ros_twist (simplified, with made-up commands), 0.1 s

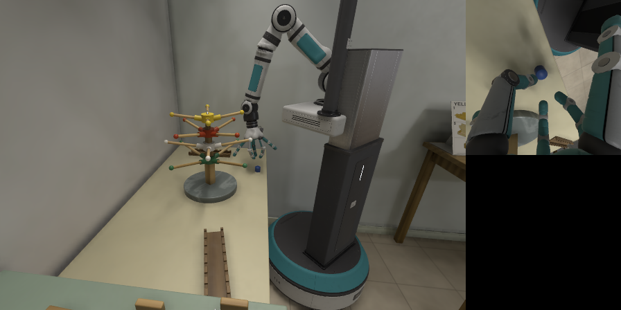R 252 286 91, -27 0 -96, -82 52 23, 43, tips 0 -30 147, 112 -37 129, 17 24 147, -17 24 146, -113 -37 129. Base. Camera -560 1008 576, 75 -52 -41, -57 -82 0

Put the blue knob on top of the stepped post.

twist: {linear: {x: 0.000, y: -0.005, z: -0.058}, angular: {x: 0.03, y: 0.01, z: 0.06}}
gripper: {position: 0.043}
thumb: {thumb_x: 0.000, thumb_y: 0.000, thumb_z: 0.000}
index: {index_x: 0.000, index_y: 0.000, index_z: 0.000}
middle: {middle_x: 0.000, middle_y: 0.000, middle_z: 0.000}
ring: {ring_x: 0.000, ring_y: 0.000, ring_z: 0.000}
little: {little_x: 0.000, little_y: 0.000, little_z: 0.000}
cmd_vel: {linear: {x: 0.000, y: 0.000}, angular: {z: 0.00}}
